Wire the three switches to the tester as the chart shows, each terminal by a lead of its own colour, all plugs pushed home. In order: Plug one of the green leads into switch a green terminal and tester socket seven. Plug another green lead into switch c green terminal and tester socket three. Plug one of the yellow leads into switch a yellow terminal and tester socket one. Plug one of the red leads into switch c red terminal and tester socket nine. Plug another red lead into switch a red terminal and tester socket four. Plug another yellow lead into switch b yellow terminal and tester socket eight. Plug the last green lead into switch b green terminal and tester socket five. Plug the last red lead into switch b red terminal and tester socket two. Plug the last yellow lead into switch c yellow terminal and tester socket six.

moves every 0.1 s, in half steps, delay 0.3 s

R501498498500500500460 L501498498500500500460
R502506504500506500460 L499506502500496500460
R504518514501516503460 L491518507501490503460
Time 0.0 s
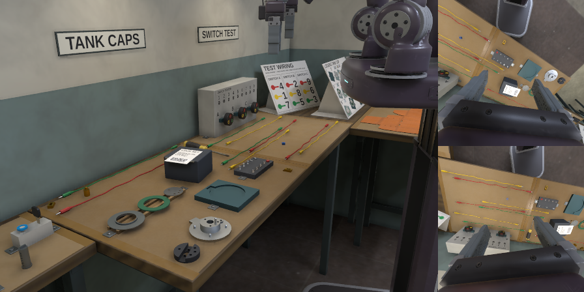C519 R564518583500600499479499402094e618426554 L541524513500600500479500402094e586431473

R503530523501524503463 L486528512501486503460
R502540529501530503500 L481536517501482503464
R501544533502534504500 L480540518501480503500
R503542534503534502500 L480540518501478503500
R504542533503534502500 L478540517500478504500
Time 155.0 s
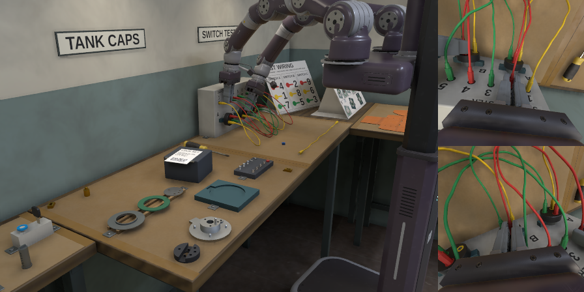C519 R534600647465591478450462422009e592497631 L511584629489599506446499416009e549491575

L505498496
L505496496
hold
hold
R501500498500500500510 L505496496500500500510
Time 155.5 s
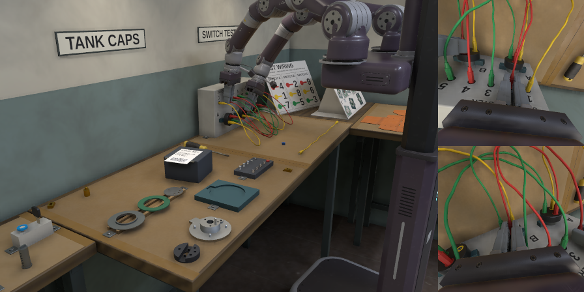C519 R534600647466591477450462422009e592496631 L511584629487599509446500416009e550488575

R501500498500500500509 L505496496500500500509
hold
hold
R506484501503502499500 L502486497502498501500
R517458507503506499500 L506466494502496501500
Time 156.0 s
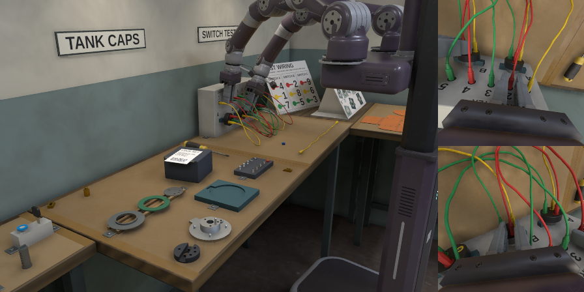C519 R534600648466591477450462422018e592496631 L512584629487599509446500416018e550487575

R528436512504512498500 L510456492500488500500
R535426516509522493500 L511466490500476500500
R541430517511530490500 L514478488499470502500
R548446517512532488500 L520490482498470499500
R558464516513532487500 L527498474500468500500
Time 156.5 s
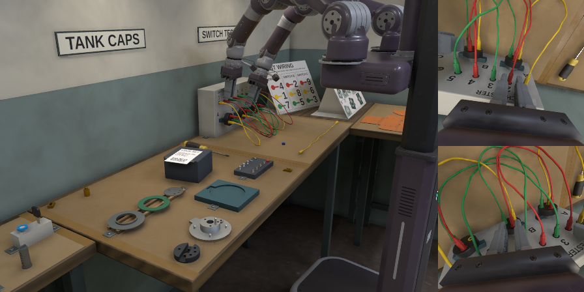C519 R539588651466593484441466426018e595482630 L513576628485599508455501411018e552481573

R566480514511532486500 L535502465500468500500
R573490510510532487500 L543504458500470500500
R578496509510534487500 L548506454500470500500
R583504509509534484500 L552510452500468500500
R587510510507532483500 L553512450498468499500
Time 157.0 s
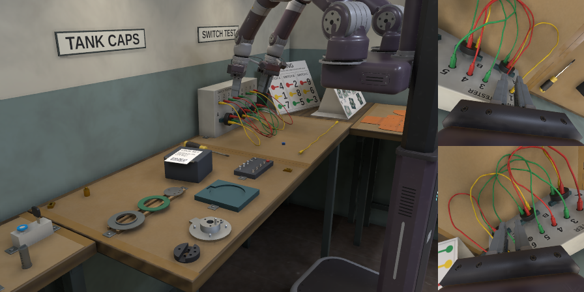C519 R555580655475597503419481445018e601466627 L521576620483599503484500401018e557474571

R587512510506532482500 L554514448498468499500
R588514508506534482500 L555514446500468500500
R589514506505534487500 L559514444500468500500
R595514505501536494500 L562514442498466499500
R596514506501536498500 L563516440498464499500
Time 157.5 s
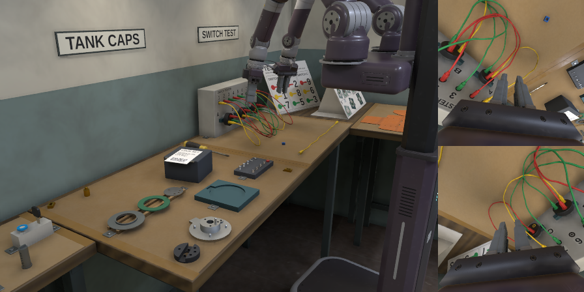C519 R578582658492599515404497473018e605462628 L536580606483599498514501401018e564468568

R595514508501536498500 L563516440500464500500
R595516505501538498500 L563516440500466500500
R595516505501538498500 L563516440498466499500
R595514505501536498500e552512510 L563516440498464499500
R595514505501536498500 L563516440500464500500
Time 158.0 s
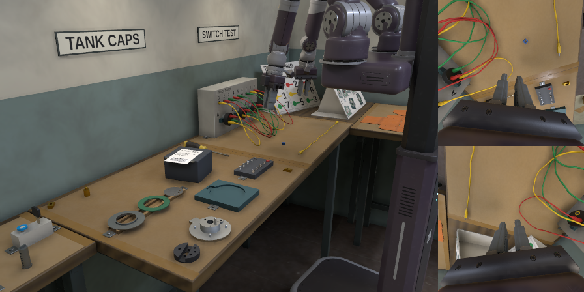C519 R604586660500599517400499507018e618463631 L553585590484598493546501411018e572466564

R593516504501536498500 L563516440500464500500
R595516505501536498500 L563518440501464498500
R589530503501534498500 L559532444499466497500
R575552503501530498500 L549556452498470499500
R552564503501520498500 L534566466500480500500
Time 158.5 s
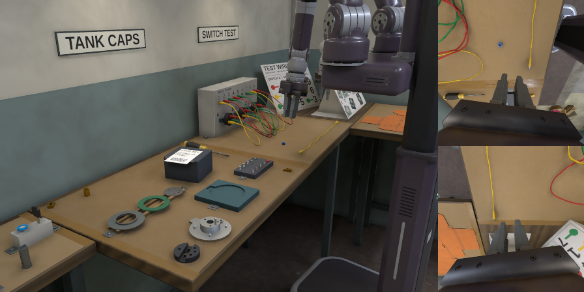C519 R629591662506599516408499540018e634467633 L570590574488598488573501432018e582467559

R525562501501510498500 L517562482501490498500
R507542500 L504544493
R501518498 L499520497
hold
R499498497500500500500
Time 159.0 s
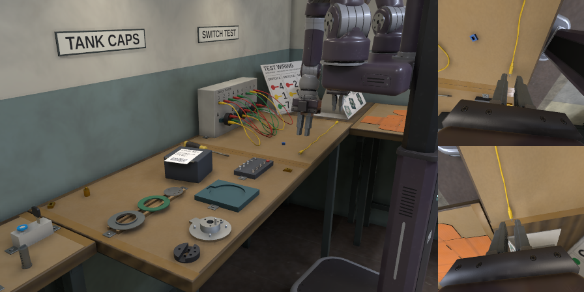C519 R641606663509599514416500554018e641482634 L578605566490598485583500444018e585480561

hold
R501498498 L499498497
hold
R499510497 L499512495
R499534497500502500500 L498536492500498500500
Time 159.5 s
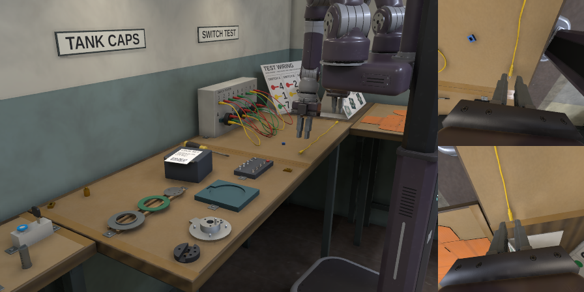C519 R641607663509599514416500554018e641483635 L578605566491599486583500444018e585480561

R501546498 L497548494
R501546498 L498546496
R501536498 L499536497
R499520497 L500524496
R499510497 L499514497502500501500
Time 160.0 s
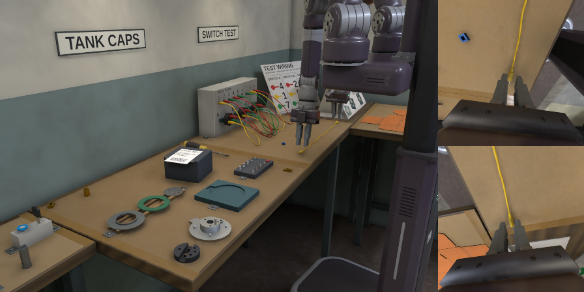C519 R642616663510599514416500555018e641492635 L578615565491598485584499445018e584490562

R499510497 L499510497
R501506498 L500508500
R500502500
hold
hold
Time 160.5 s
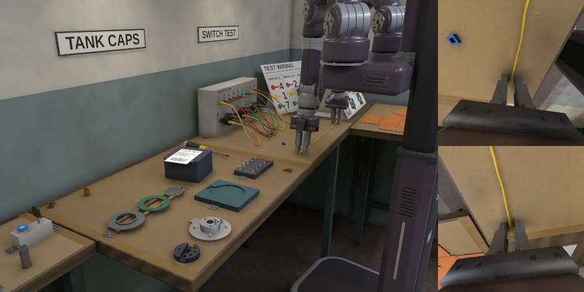C519 R641620662509599514416500555018e641496635 L578619565490598485584500445018e584494562

R500502500502500501482 L500502500500500500482
hold
hold
hold
R498486499 L501488498
R497458498501498498500 L502460501500502500500
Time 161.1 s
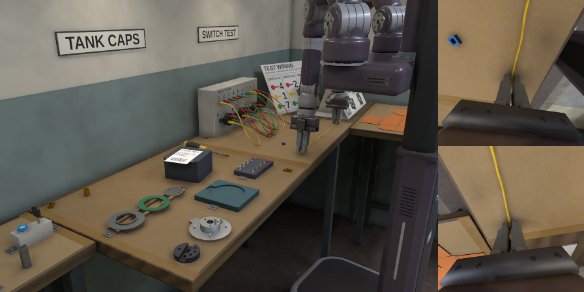C519 R642620662509599514417500555009e641496635 L578619565490598486584500445009e584494562

R497428494501492498500 L502428504500508500500
R495406488500484500500 L503406502498518499500
R482400483500474500500 L495402504498524499500
R461408479498468499500 L481408512498530499500
R438420475498466499500 L465418516497534501500
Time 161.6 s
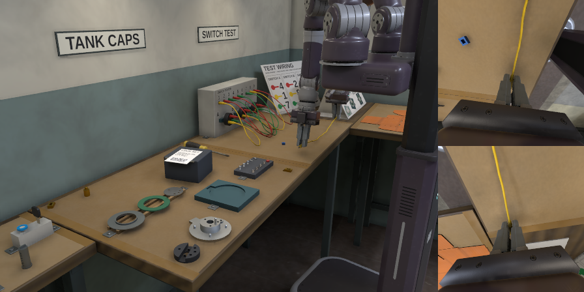C519 R641609662509598516414500551009e641482632 L578608566490599486581500441009e586480559

R424432471498466499500 L454430519499534502500
R416440469497468501500 L447440520500532500500
R413446470497468501500 L444444520500530500500
R421456472499472502500 L449452516499528502500
R437466477499478502500 L460464513499522502500
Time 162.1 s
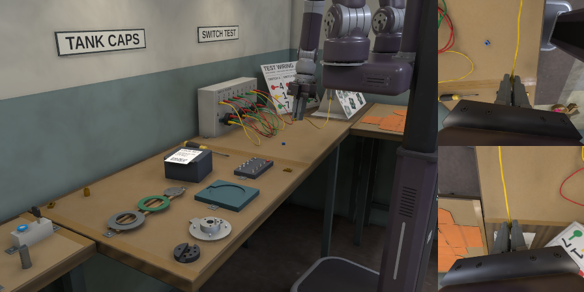C519 R626587657504598518403500523009e632462625 L570585571486599490560500420009e581462554

R458478485499484502500e468476502 L474476508499514502500e494490494
Le495494501
R498498496
R501498498500500500500
L501498498
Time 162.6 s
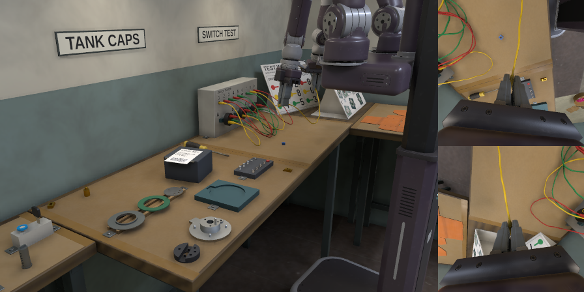C519 R609577651500598517400500503009e622454624 L559576575484598492543500410009e577456552

hold
B504498500
B514491500
B525483500
B530479500
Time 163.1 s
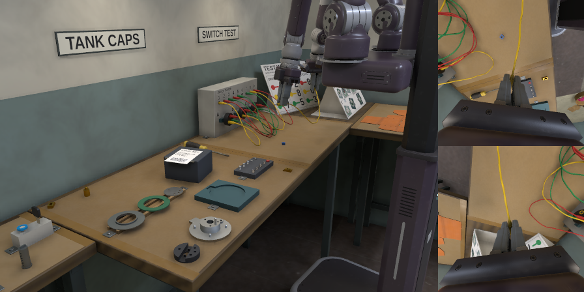C519 R609577651500598517400500503009e622454624 L559576575484598492543500410009e577456553

B527481499
B516489499
hold
hold
hold
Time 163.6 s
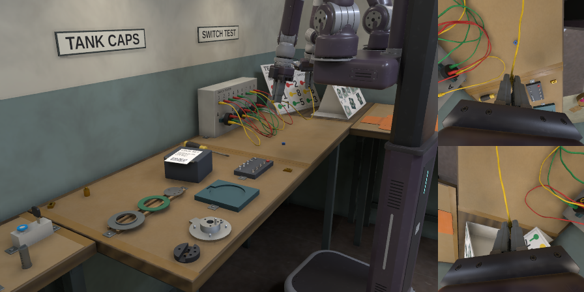C519 R605578669500599516400500503009e619454640 L555576592484598492543499410009e574456568

hold
hold
hold
hold
hold
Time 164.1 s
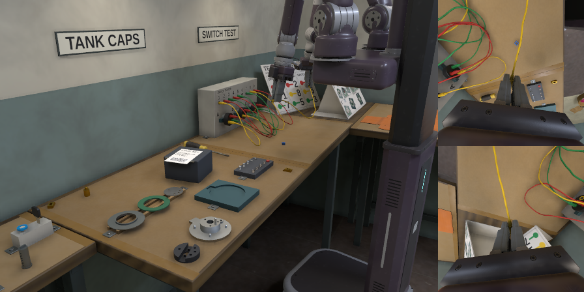C519 R606577666500598518400500503009e619454639 L556575590484598493543500410009e574456568

hold
hold
hold
hold
L500498500
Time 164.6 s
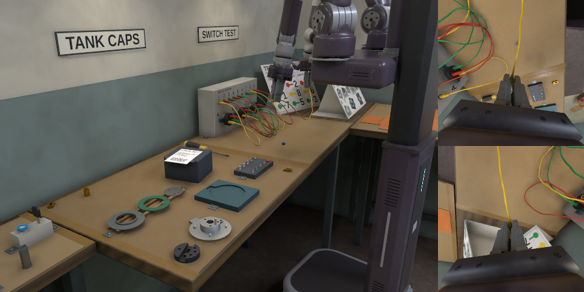C519 R606577667500598517400500503009e619454639 L556576590484598493543500410009e574456568

hold
hold
hold
hold
R471500490500490500500 L482498503500510500500
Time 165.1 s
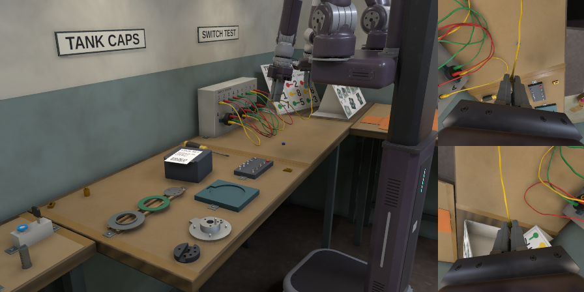C519 R605577667500598517400500503009e619454639 L556576591484598492543500410009e574456568

R441502482500478500500 L463496511500520500500
R417502475500470500500 L449496516500528500500
R404502469500466500500 L439496520500534500500
R399504466500464500500 L436494522502536501500
R398504468499462502500 L437494521502536501500
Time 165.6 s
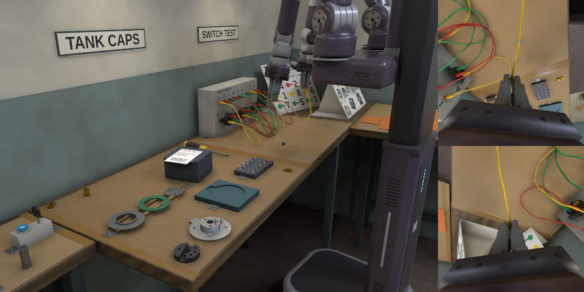C519 R597578665499599517400500492009e611454638 L550575593483598494533500406009e569456569

R400502469499462502500 L437494521502536501500
R402502470500464500500 L438492522502536501500
R414502473505468491500 L448494518500532500500
R429504479512472484500 L456496516499528502500
R444508488514474480500 L461496514501526503500
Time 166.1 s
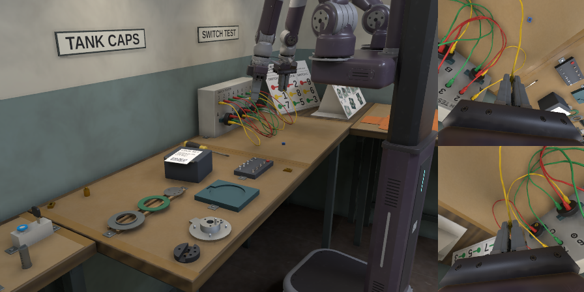C519 R569579657494599516409501458009e594458632 L532574599483599501499500400009e558456571

R455514497517474480500 L467496513502524501500
R470524508518474481500 L475500511500524500500
R484536519517474482500 L481504509500526500500
R499546530519476483500 L486506508502526501500
R508554537521474484500 L491506507502524501500
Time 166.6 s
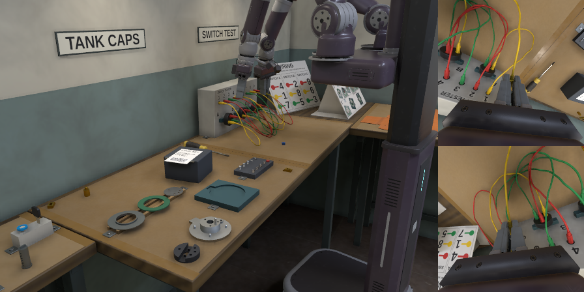C519 R552583653506596527426522437009e583469623 L520574604484599505473500404009e552458572

R513558540521474484500 L495508504500524500500
R515560541522478487500 L497508505500522500500
R515556537516484493500 L498506503500514500500
R515548530506492497500 L499504502500508500500
R511528516
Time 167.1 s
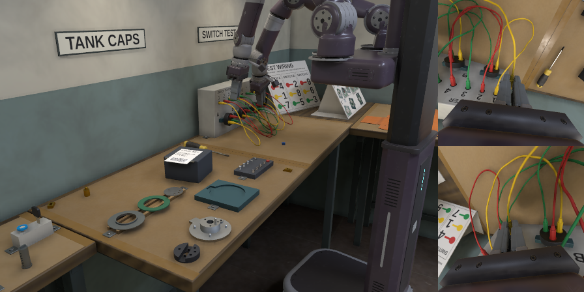C519 R552597662513588545448545427009e577487624 L517576606485599509450501413009e548460573

hold
L501498498
R503498499
hold
hold
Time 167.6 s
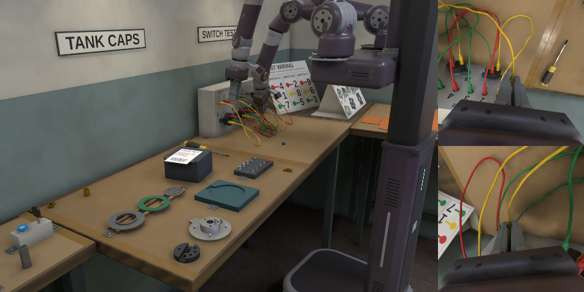C519 R554606667512586550453550427009e577494626 L516577607486598510446501416009e547461573

R502498501 L503496502
R503498502
hold
L503498499
hold
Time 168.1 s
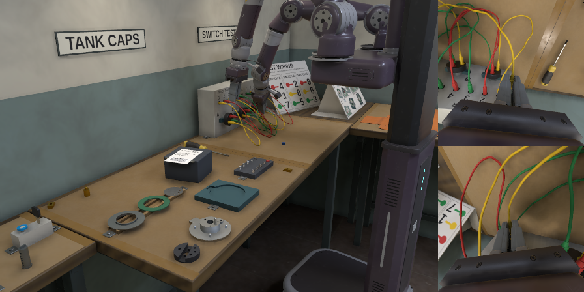C519 R554606668513586550453550427009e577494627 L516577607486598510446501416009e548460573

hold
R501498503
R500498504501498498500
R497498505
R494498506
R491498507
R490498506
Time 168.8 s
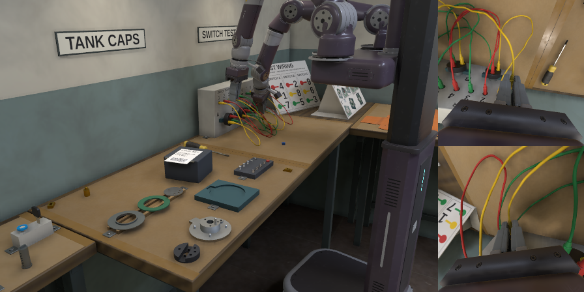C519 R554606669513585551454550427009e577494627 L516577607486598510446501416009e548460573

hold
hold
hold
R485498510
R474500517
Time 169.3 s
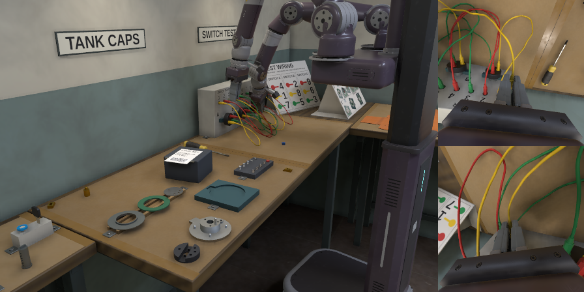C519 R552606670513585550454550427009e577496627 L516577607486598510446501416009e548460573

R476500516
R477500515
hold
R480500514
R490500508
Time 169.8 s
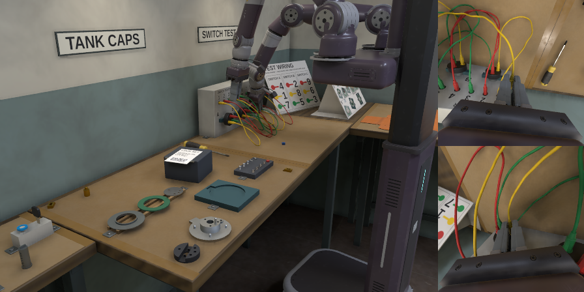C519 R550606671514585551454551427009e577498628 L517577606485598510446501416009e548461574

R499500502
R500500500
hold
L503498499
hold
